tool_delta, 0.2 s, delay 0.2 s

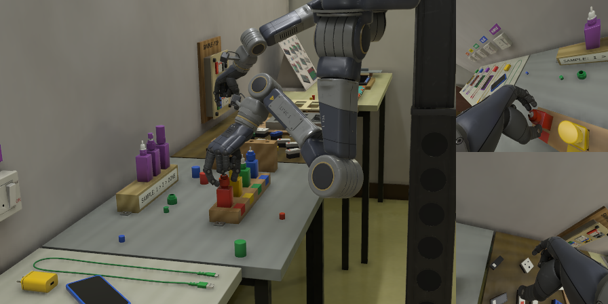R -19 405 2116, -1 100 0, -69 0 72, 47, tips 15 4 124, 15 89 125, 6 43 74, -10 40 66, -22 39 60. L -28 475 1520, -1 100 2, 88 0 48, 36, tips 15 -21 124, 24 -73 126, 6 -72 125, -10 -41 66, -21 -39 60. Base. Camera 576, -1 26 97, 100 4 0

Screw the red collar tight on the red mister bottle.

R500500500500500500499t500501500i500500500m500500500r500500500l500500500 L499500501500500500493t501498500i499503500m500501500r500500500l500500500 B500500500
